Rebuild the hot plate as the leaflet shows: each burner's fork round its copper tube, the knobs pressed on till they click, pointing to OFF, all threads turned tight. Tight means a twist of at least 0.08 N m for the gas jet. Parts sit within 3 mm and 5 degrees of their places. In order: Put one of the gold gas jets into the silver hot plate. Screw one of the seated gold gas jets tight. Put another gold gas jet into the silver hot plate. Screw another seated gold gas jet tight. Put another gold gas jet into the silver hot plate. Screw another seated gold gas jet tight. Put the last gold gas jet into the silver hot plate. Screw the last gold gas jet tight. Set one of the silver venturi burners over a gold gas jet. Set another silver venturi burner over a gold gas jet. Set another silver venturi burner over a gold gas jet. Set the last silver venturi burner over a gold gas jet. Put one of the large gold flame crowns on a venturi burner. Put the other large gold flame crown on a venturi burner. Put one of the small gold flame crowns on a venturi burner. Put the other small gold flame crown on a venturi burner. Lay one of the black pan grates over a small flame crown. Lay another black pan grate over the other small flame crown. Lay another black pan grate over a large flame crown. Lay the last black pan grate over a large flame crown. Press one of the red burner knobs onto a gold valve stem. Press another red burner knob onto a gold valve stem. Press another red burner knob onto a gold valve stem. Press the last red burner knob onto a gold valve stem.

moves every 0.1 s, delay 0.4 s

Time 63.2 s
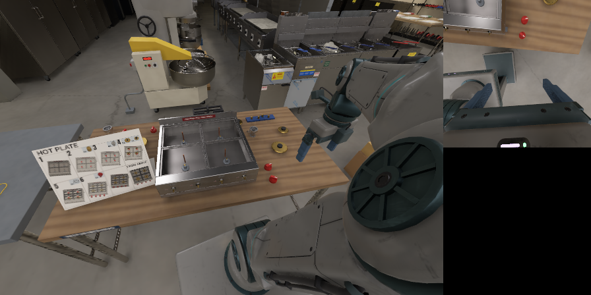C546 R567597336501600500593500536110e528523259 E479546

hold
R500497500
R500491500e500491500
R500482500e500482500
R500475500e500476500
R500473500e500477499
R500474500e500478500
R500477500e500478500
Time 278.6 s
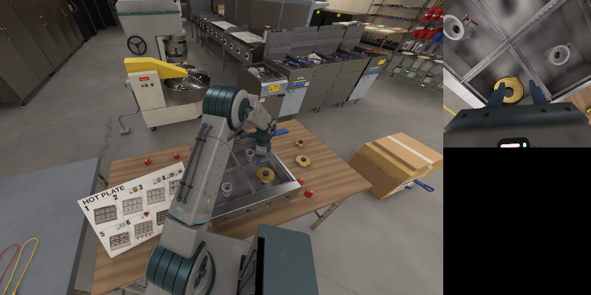C544 R544666395502600499522500598050e498554342 E422544

B457496583
R500500500 B459497576
B462497571
B466498565
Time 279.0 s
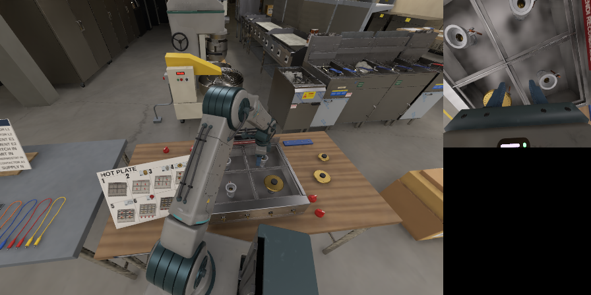C544 R544666395502600499522501598050e498554342 E422544

B471498558
R500500500 B476498548
B480499537
B486499526
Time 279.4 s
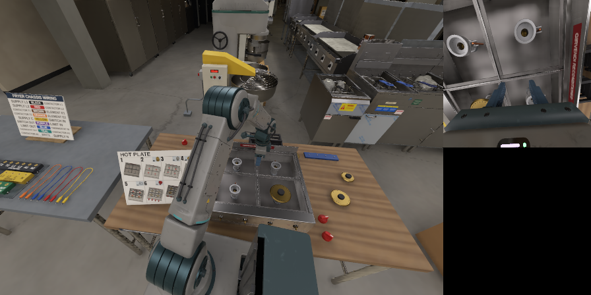C544 R544666395502600499522501598050e498554342 E422544

R501500499 B492499514
B496499504
B492499492
B484500479
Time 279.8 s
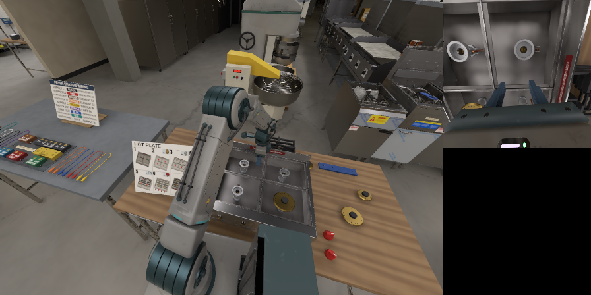C544 R544666395502600499522501598050e498554342 E422544

R503500499500501501500 B473500463
B463501448
B455502437
B448503427
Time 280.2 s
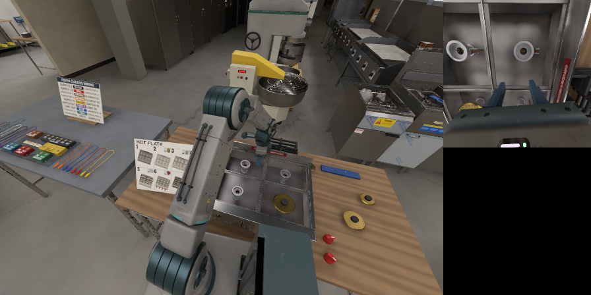C544 R545666395503600499522501598050e500554341 E422544

R501500499 B443504420
B438505415
B436506411
B435506411
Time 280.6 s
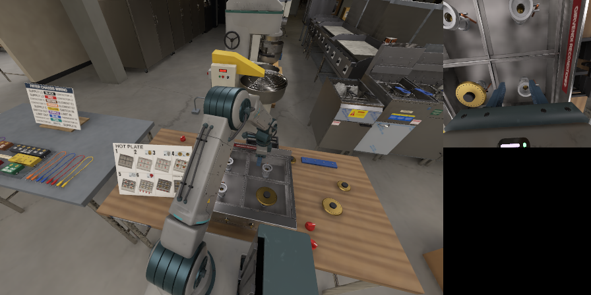C544 R545666395502600499523501597050e503554340 E422544

R500499500 B435506414
B437506418
B441505423
B447505431
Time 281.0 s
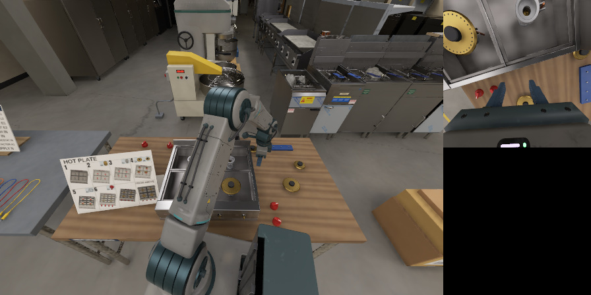C544 R545666394502600499523501597050e504554340 E422544

B454504442
B462503452
R498500500 B471502466
B480502479
